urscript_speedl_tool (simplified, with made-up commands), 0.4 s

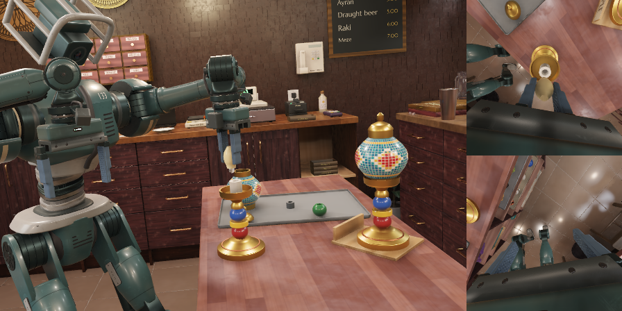R -316 181 808, 0 100 0, -64 0 -77, 110. L -22 192 1000, 1 100 1, 64 1 -77, 31. Base. Camera 430, -2 18 98, 100 8 0

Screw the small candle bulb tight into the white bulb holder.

right: speedl(in_tool([0.000, 0.000, 0.000, 0.00, 0.00, 0.00]), a=5)
right: rq_move(0)
left: speedl(in_tool([0.012, 0.000, 0.013, 0.00, 0.00, 0.00]), a=5)
left: rq_move(191)
set_base([0.000, 0.000, 0.000])
